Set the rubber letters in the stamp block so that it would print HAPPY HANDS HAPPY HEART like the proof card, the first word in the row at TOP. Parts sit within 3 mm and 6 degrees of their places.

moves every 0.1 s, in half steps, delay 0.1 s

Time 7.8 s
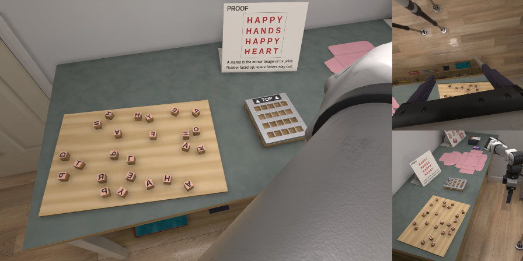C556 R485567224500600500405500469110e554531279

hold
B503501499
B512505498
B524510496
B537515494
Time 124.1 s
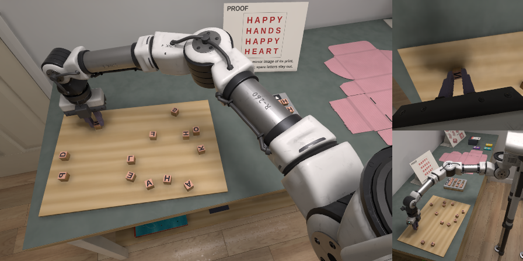C556 R420645352500600500597500523019e508568337

R526446503500498500500
R556444503500492500500
R589458505500482500500
R613478505498472499500
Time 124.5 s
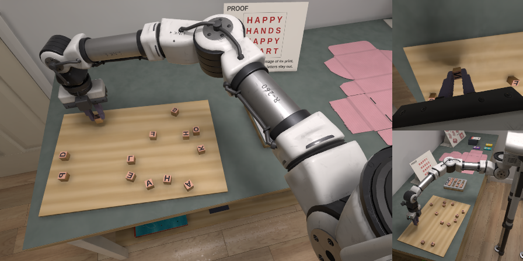C556 R426635353500600501597500526019e515562340

R626494506498464499500
R629500505498458499500
R628502507498456499500
R628500507498456499500e624496505
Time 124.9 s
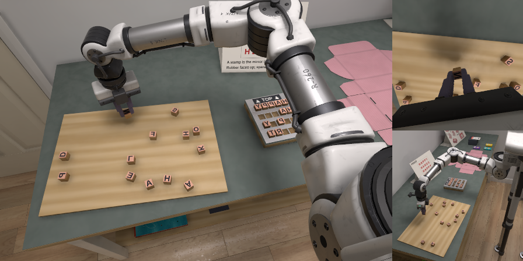C556 R450632355500600501588500548019e540557346

R628500507498456499500
R629502505498456499500
R628502507498456499500
R626500506500456500500
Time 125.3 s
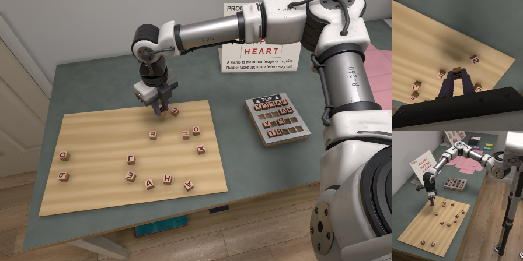C556 R477632357500600500569500573019e566555346

R626500506500456500500
R626500506500456500500
R627500509498456499500
R627500509498456499500
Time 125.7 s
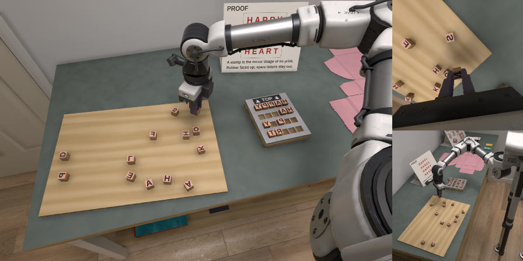C556 R503632358499600501542500591019e590554338

R625500508500456500500
R625500508500456500500
R626500506500456500500
R626500506500458500500
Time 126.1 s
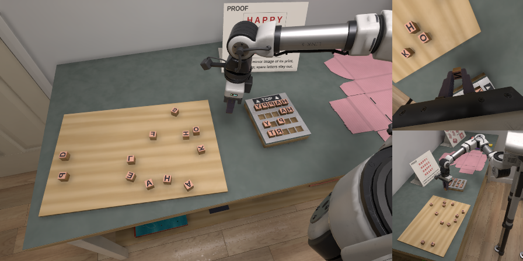C556 R530632360499600500512500599019e611553324

R621502507501460498500
R613504508501464498500
R595508507500474500500
R571512504500484500500
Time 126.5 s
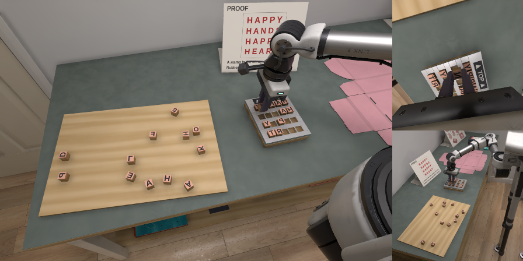C556 R555633362500600500483500599019e626554308

R543514502
R518512501
R504506500
hold
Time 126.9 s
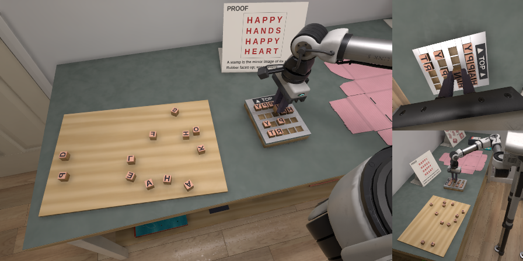C556 R565635363500600500476500597019e630555301

hold
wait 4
R500506500
R500512500499500497500
R500514500
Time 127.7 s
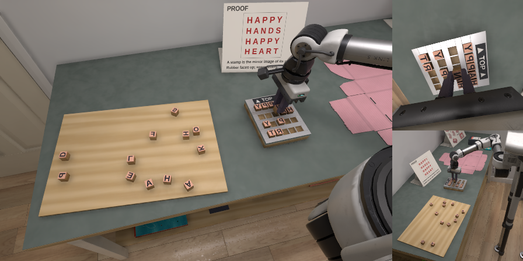C556 R566636363500600500476500597019e630555301

R500514500
R498512499
R498512499
R500512500
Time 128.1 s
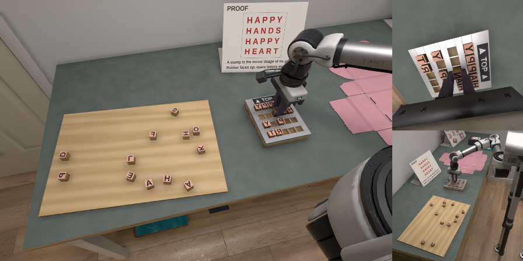C556 R566639363501600500476500597019e629556302

R500512500
R500512500
R500510500
hold
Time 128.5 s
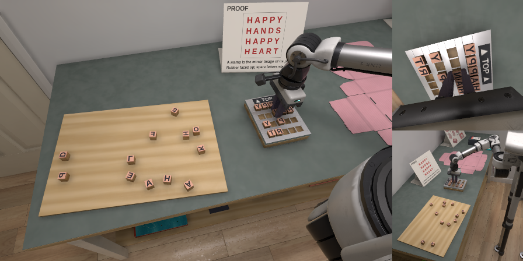C556 R565641363501600500476500597019e629558303

hold
R500502500500502500510
R500502500500502500507
hold
